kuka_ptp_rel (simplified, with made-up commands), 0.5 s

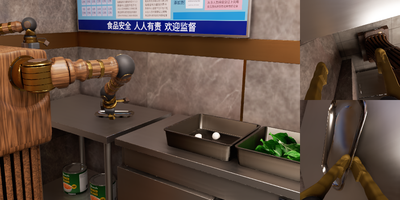R joints 95 21 56 89 -131 -26 153, 591 -25 36, 53 42 -74, -57 -46 -68, 1. L joints 131 66 71 115 112 99 -132, 381 322 286, 0 0 -100, 0 -100 0, 100. Torso joints 336. Camera -622 -1225 536, 76 60 -24, 62 -79 0

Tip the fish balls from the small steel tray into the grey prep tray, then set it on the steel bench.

R: PTP_REL {A1 2.52, A2 -10.04, A3 -5.15, A4 -13.77, A5 44.10, A6 -7.02, A7 -34.42}
R: GRIP(0.0)
L: PTP_REL {A1 -0.10, A2 -0.08, A3 0.22, A4 -0.09, A5 0.04, A6 0.13, A7 0.04}
